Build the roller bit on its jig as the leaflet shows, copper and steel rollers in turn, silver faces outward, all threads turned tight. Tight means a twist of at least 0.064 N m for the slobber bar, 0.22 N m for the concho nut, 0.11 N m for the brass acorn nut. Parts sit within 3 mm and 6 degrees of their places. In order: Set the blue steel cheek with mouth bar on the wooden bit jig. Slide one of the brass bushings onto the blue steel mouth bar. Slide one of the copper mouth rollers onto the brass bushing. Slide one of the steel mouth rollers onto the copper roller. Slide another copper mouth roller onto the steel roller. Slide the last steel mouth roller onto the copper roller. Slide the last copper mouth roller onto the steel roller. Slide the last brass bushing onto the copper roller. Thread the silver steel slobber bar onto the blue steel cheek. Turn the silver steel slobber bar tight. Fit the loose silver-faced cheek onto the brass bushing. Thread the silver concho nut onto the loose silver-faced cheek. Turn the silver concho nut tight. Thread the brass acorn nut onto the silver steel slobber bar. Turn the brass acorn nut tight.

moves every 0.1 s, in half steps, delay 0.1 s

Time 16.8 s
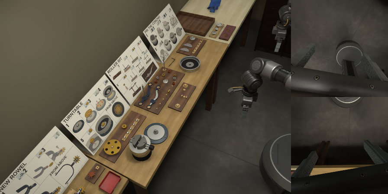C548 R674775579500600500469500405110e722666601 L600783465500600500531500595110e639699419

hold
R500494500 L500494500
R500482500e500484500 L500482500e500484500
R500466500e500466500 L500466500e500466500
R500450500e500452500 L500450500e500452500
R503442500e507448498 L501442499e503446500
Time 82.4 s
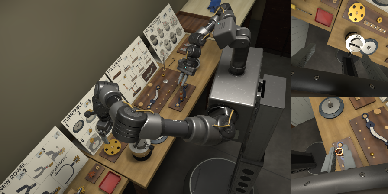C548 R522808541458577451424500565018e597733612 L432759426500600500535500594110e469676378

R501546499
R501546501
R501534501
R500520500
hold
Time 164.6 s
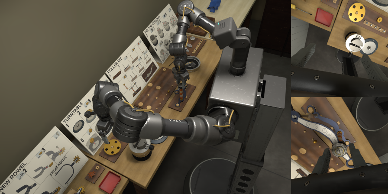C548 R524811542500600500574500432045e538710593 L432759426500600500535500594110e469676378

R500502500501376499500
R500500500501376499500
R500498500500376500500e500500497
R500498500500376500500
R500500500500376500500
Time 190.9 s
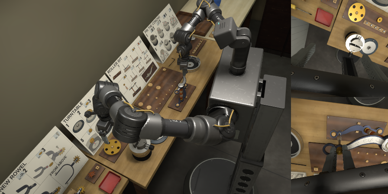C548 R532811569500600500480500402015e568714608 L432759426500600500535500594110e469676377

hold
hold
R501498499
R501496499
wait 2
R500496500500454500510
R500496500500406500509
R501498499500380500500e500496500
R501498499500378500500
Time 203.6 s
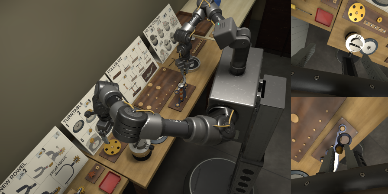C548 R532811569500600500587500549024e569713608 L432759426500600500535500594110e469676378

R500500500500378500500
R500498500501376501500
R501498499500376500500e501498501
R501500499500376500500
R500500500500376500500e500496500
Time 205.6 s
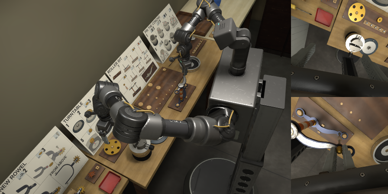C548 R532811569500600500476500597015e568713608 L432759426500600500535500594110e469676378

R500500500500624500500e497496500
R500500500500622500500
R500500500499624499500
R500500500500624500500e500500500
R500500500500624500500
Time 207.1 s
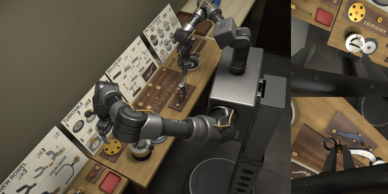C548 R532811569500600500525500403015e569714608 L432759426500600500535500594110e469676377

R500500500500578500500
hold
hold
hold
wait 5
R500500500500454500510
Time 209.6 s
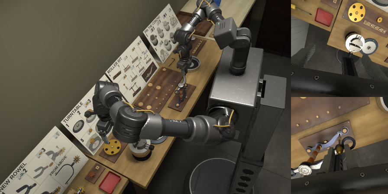C548 R532811569500600500553500585024e568713608 L433759426500600500535500594110e469676378

R500498500500470500500e500496500
R500500500500556500500
R500500500500612500500
R500500500500624500500e501500501
R500500500500624500500
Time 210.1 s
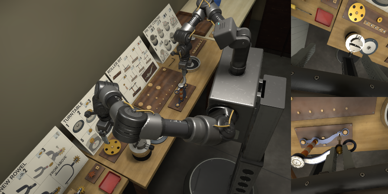C548 R532811569500600500556500583015e568713608 L433759426500600500535500594110e469676378

R500500500500622500500
R500498500500624500500e500500500
R500498500500622500500
R500498500500624500500
R500500497500624500500e501502501
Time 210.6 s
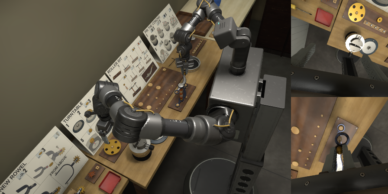C548 R532811569500600500600500504015e568713608 L432759426500600500535500594110e469676378

R499500499500624500500
R499500499500616500500e497496500
R500500500500578500500
R500500500499536501500
hold
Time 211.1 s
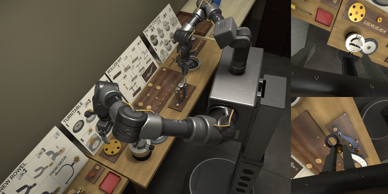C548 R532811569500600500563500422015e568713608 L432759426500600500535500594110e469675377

hold
hold
R500500500500544500500
R500500500500586500500
R500500500499612499500e497496497
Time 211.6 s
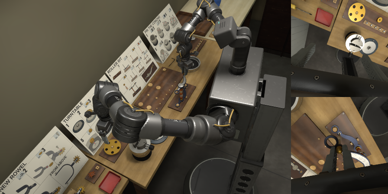C548 R532811569499600500553500415015e569714609 L433759426500600500535500594110e469676377

R501500501499608499500
R501500501499574499500
hold
R500500500
hold
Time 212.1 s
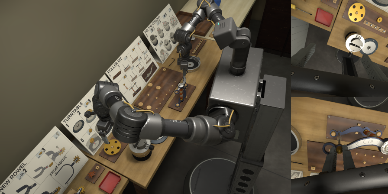C548 R532811569500600499486499401015e569714609 L432759426500600500535500594110e469676377

hold
R500500500500500500515
hold
hold
hold
hold
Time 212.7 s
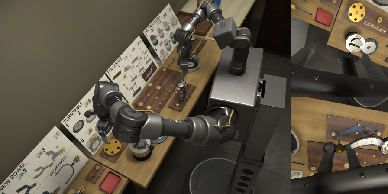C548 R532811569500600499486499401030e569714608 L432759426500600500535500594110e469676378

hold
R500478500
R503454503501500501530
R508434515
R514430532
R522434550
R525444561
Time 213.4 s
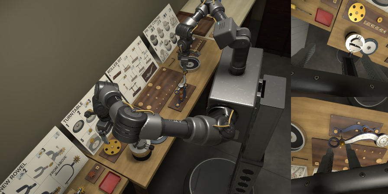C548 R533800572499600500486500401030e575708609 L432759426500600500535500594110e469676378

R525456558
R519466547
R511480526
R503492511
hold
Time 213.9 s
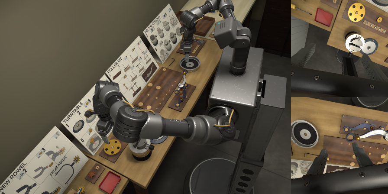C548 R538790584499600499486499401060e590707611 L433759426500600500535500594110e469676378

hold
hold
hold
hold
hold
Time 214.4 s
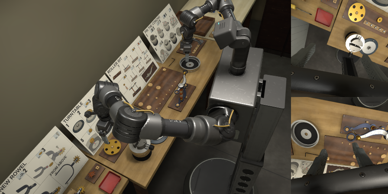C548 R538790584499600500486500401060e590707611 L432759426500600500535500594110e469676378

hold
hold
hold
hold
hold
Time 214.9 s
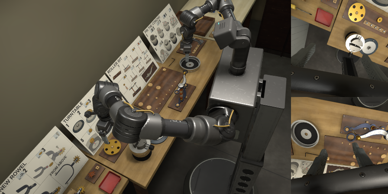C548 R538790584499600500486500401060e590707611 L432759426500600500535500594110e469676378

hold
hold
hold
hold
hold
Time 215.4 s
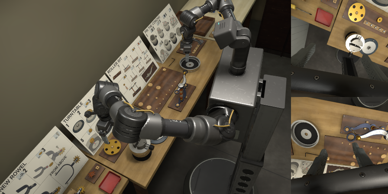C548 R538790584499600500486500401060e590707611 L433759426500600500535500594110e469676378

done
